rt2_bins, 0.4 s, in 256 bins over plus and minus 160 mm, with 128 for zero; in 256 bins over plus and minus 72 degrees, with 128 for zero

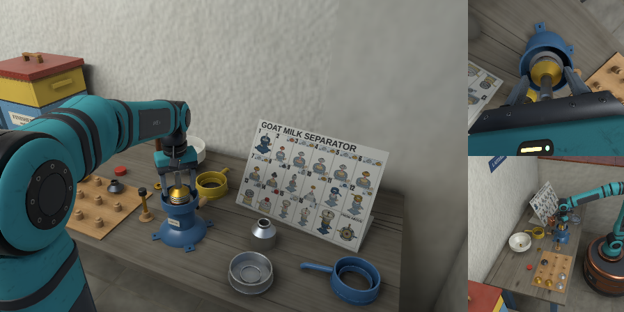R 561 141 154, 0 0 -100, -71 71 0, 70. Camera -103 -331 724, 79 35 -50, 41 -91 0

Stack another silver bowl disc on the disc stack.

0 127 134 172 128 128 128 93
